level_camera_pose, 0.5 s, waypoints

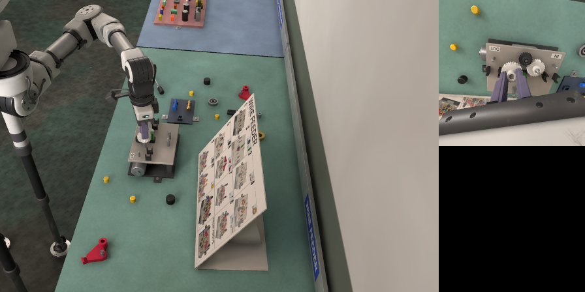R -170 893 977, 0 100 -1, -31 0 95, 17. Base. Camera 1016, 5 69 72, 100 -7 0
R457723494500600499469500595017 B500500500

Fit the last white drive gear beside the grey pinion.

R457726494500600499469500595011
